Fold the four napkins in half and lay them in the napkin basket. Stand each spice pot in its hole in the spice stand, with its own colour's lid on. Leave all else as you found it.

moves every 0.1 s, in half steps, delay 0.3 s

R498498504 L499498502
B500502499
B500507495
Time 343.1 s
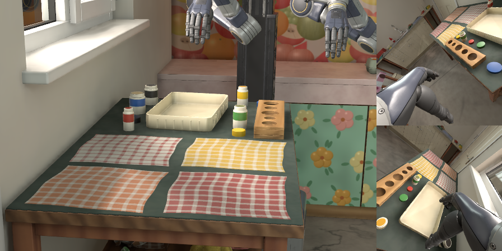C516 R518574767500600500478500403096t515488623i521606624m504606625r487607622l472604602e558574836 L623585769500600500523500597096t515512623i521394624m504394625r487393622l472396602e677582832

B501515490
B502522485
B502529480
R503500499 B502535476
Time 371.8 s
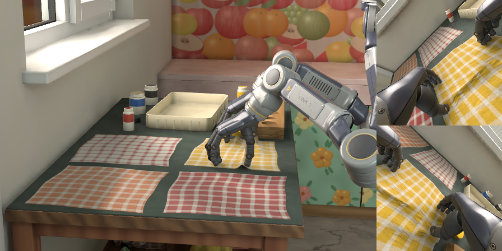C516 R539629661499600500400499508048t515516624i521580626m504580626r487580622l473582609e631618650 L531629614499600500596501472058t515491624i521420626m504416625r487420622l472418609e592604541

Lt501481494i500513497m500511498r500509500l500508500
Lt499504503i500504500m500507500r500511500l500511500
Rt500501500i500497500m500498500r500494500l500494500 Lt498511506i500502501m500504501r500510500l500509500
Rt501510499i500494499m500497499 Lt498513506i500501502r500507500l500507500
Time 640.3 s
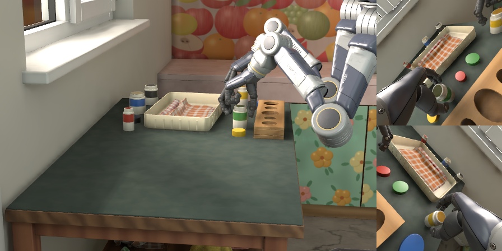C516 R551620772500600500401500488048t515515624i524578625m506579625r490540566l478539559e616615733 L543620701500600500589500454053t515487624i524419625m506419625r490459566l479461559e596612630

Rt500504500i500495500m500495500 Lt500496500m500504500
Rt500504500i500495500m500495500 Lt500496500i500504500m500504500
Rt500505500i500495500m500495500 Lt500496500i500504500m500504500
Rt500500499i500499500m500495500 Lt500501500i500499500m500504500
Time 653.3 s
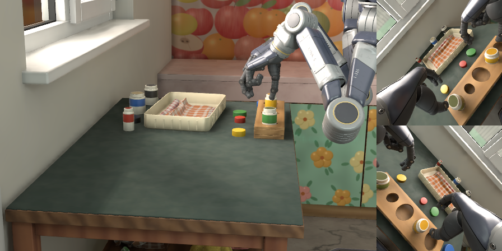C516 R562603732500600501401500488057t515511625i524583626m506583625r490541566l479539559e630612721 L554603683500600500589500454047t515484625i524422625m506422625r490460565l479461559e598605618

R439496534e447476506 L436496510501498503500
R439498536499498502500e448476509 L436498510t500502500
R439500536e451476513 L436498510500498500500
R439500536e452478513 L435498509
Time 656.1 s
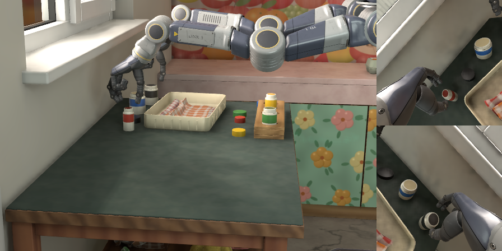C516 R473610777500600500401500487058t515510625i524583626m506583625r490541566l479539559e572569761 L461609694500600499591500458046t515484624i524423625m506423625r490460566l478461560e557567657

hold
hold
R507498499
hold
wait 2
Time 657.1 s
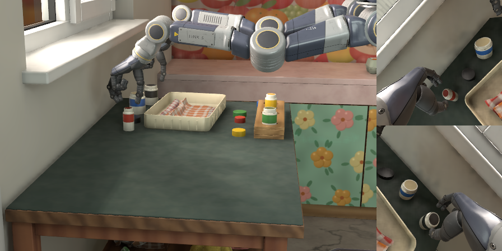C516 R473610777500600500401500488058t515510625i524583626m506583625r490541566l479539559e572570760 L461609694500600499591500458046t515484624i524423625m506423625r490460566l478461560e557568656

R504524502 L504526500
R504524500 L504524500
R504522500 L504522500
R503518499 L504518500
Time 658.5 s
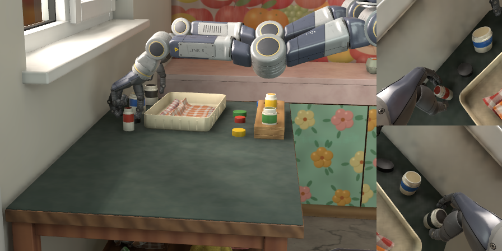C516 R472620777500600500401500488058t515510625i524583626m506583625r490541566l479539559e573574761 L461620694500600501591500458046t515484624i524423625m506423625r490460566l478461560e558572658

Rt500504500i500494500m500495500 Lt500496500i500505500m500505500
Ri500494500m500495500 Lt500496500i500505500
Rt500499499i500494499m500495500 Lt500496500i500505500m500505500
Rt500501500i500499500m501500500 Lt500496500i500505500m500505500
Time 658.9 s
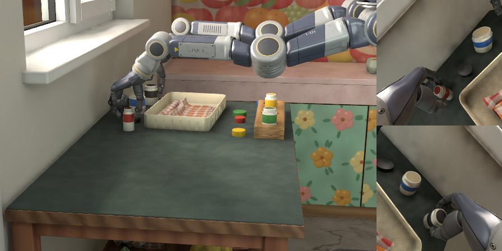C516 R472620777500600500401500488047t515515625i524578626m506577625r490541566l479539559e573574761 L461620694500600501591500458035t515479624i524429625m506428625r490460566l478461560e558572658

Rt500506499i499497499m500499499r500500499 Lt500501500i500499500
Rt501513498i499497499m500498499r500500497l500500498 Lt500496499i500501499m500500499
Rt501514498i499495499m500495499 Lt500491498i499503499m500501499r500500498l501500498
Rr500500497l501500497 Lt501488498i499505499m500502499r500500497
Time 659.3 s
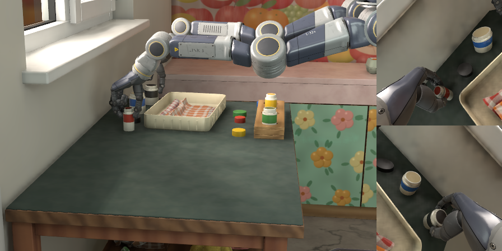C516 R472620777500600500401500488043t515514624i524572625m506573625r490541566l479539559e573574761 L461620694500600501591500458027t515476625i524434626m506434625r490460566l478461560e558572658

Ri499493499m500494499r500500497 Lt501492498l501500497
Rr500500497l501500498 Lm500504499r500500497
Rr500500497l500500498 Lr500500497l501500497
Lt501492499
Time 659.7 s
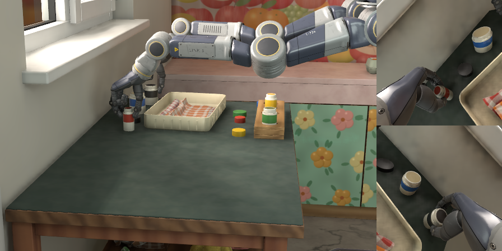C516 R472620777500600500401500488041t515517624i524573625m506574625r490540563l479540557e573574761 L461620694500600501591500458026t515475624i524433625m506433625r490460564l479461558e558572658

Rr500500497l500500498 Lr500500497l500500498
Ll500500498
Rr500501497l500501498 Lt501491498i500505499r500499497l500500498
Lt500490498l500499498
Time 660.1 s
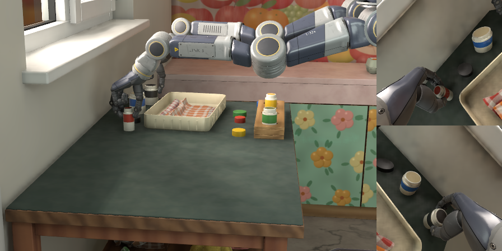C516 R472620777500600500401500488041t515517624i524573625m506573625r490540560l479540555e573574761 L461620694500600501591500458026t515475624i523434625m506434625r490460561l479461555e558572658

Ll500499498
Rt500511498r499501499l500501499 Lr500499498
Lt501490498m500504499l500499499
R504490500t500517497i499491498m500492497r499502499 L504488500t502485496i499508498m500507497r499499499
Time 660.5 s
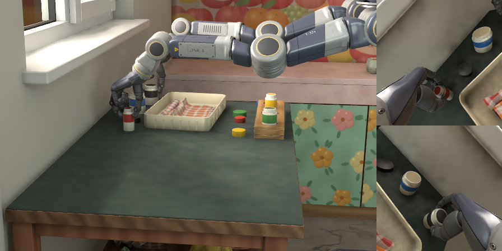C516 R473620777500600500401500488041t515517624i524573625m506573625r490541557l479540552e573574761 L461620694500600501591500458026t515475625i524434625m506434625r490459558l479460553e558572658

R504472500t501521496i499490498m500491497 L504472500t502481494i498510497m500509496r499498500
R504454500502500501500i499489498m500490497 L504454500r499498500l500499500
R504442500t501521496l500500499 L507442499497500501500t503480495i498512497m499510497e494470495
R516438495e495478484 L519438499t503480494
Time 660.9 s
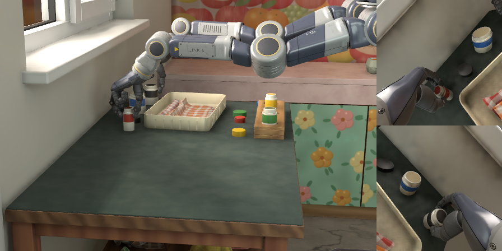C516 R473620777500600500401500488041t515517624i524573625m506573625r490542556l478541552e573574761 L461619694500600501591500458025t515474624i524434625m506434625r490459556l478459551e558572658

R534440491 L537442499500500500500r500500499
R551454484 L555456499
R559470481 L562472498
R562484481 L564484499
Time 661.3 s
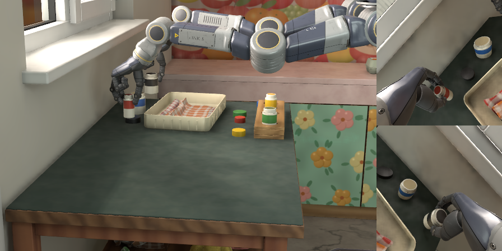C516 R473608777500600500401500488040t514517624i524572625m506573625r490543556l478542551e572570758 L462608694500600499591500458024t515474624i524434626m506435625r490457556l478458551e558568654

R561494482 L563494501500502500500
R561500482 L563498504
R562500481e525528461 L563498504501502498500
R565498480t503521496 L565498505499504497500e518522473
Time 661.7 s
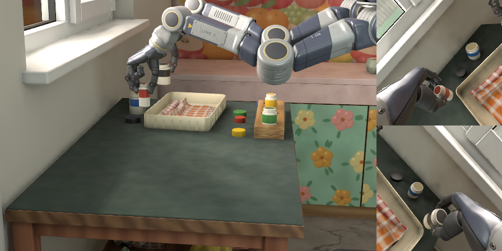C516 R485601773499600500401499488040t514517624i524572625m506573625r489543556l478541551e576577747 L474601693500600500591500458024t515474624i524434626m505435625r490457556l478458551e561575643

R566498478 L565498505e518518473
R567500479 L567498506500502500500
R567498479 L569498507
R567498479 L569498507501502498500
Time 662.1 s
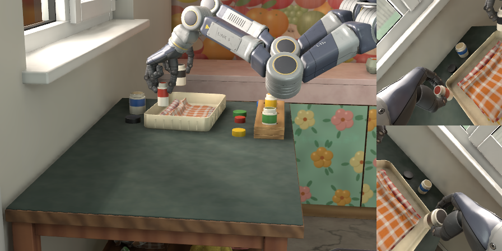C516 R498601768499600500401499488040t514517624i524572625m506573625r489543556l478541551e582585738 L488601694500600500590500457024t515474624i524434626m505435625r490457556l478458551e566581636

R567498479 L568498508
R566500478 L567498506498502499500
R566500478e534520477 L567498506498502499500e517514484
R565498480e534518477 L567498506
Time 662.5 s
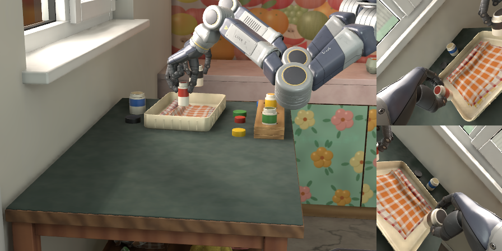C516 R513601763499600500401499488040t515517624i524572625m506572625r489543556l478541551e590592731 L503601695499600500590501455024t515474624i524434626m505435625r490457556l478458551e571587631

R565498480e534520482 L568498504500502500500
R565500480 L569500507
R565500480 L569500507
R563500479 L569500507
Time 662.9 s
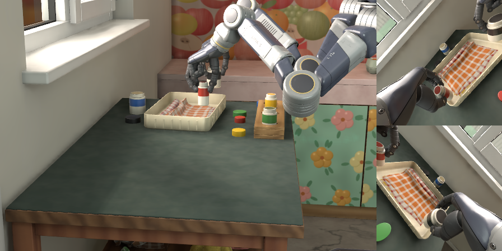C516 R527601758499600500401499488040t515517624i524572625m506572625r489543556l478541551e598597726 L517601696500600500589500455024t515474624i524434626m505435625r490457556l478458551e576591627

R563500479 L569500507
R565500480 L569502507
R564502481e543518491 L567502506e513510496
R562502481 L566502503e512508495
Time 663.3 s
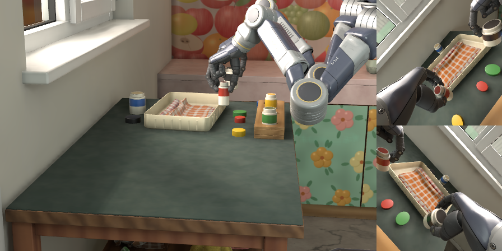C516 R541601753499600500401499488040t515517624i524572625m506572625r489543556l478541551e607603723 L532601697499600500589501454024t515474624i524434626m505435625r490457556l478458551e580596626

R562504481t501521496 L567502501t501480494i498512496e514512498
R561506482e549518496 L566506498e515516501
R563508483e558508483 L565508496e519512494
R558514485e565502480 L558514497e516502482
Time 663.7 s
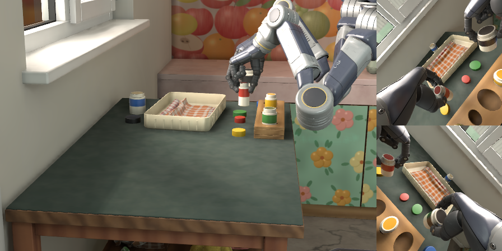C516 R555602748500600500401500488040t515517624i524572625m506572625r489543556l478541551e618608721 L547602697499600500589501454024t515474624i524434626m505435625r490457556l478458551e583599625

R545520487e564510495 L547520495e521500477
R529522492e550518513 L531524496e526510484
R514520498e534518518 L516522499
R506516501e518512514 L505514503
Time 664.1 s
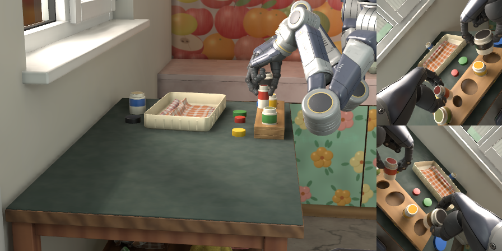C516 R568604744500600500401500488040t515517624i524572625m506572625r489543556l478541551e631611719 L561604697499600500589501454024t515474624i524435625m505435625r490457556l478458551e588602623

hold
L502500501
hold
hold
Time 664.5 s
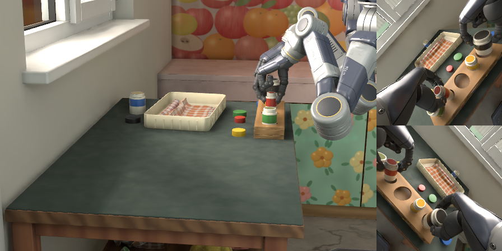C516 R572609743500600500401500488040t515517624i524572625m506572625r489543556l478541551e640615722 L565609696499600500589500454024t515474624i524435625m505435625r490457556l478458551e593604621

hold
hold
R501500503 L499500502
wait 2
R502498501
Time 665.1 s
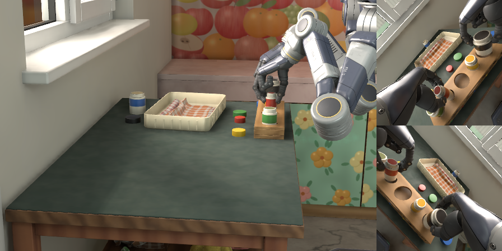C516 R572609743500600500401500488040t515517624i524572625m506572625r489543556l478541551e640615722 L565609696500600500589500454024t515474624i524435625m505435625r490457556l478458551e593604621

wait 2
R502504501 L503502504
R502508501 L503506504
R501510503 L502510501501500498500
R502508501 L502510501
R502508501 L502510501500500500500
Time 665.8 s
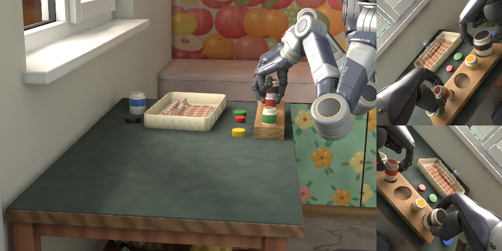C516 R572610743500600500401500488040t515517624i524572625m506572625r489543556l478541551e640615723 L565610696500600500589500454024t515474624i524435625m505435625r490457556l478458551e593604621

R502510501 L502510501
R502510501t500521496 L502510501
R504510502 L502510501
R504510502 L502508501
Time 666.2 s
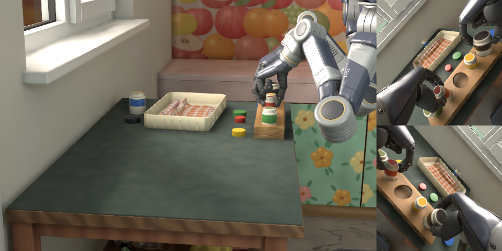C516 R572612744500600500401500488040t515517624i524572625m506572625r489543556l478541551e642617725 L565612696500600500589500454024t515474624i524435625m505435625r490457556l478458551e596606620

R502510501 L504508502
R502508501 L502508501
R502506501 L502508501
R503506499 L502506501
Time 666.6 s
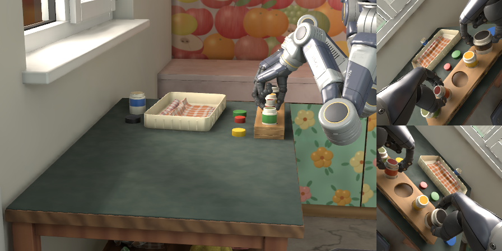C516 R572615744500600500401500488040t514517624i524572625m506573625r489543556l478541551e645619728 L565615696500600500589500454024t515474624i524435625m505435625r490457556l478458551e598607620

R502504501 L502504501t503480494i498512496m501509496
R502502501 L502502501
R502502501 L502502501
R502502501
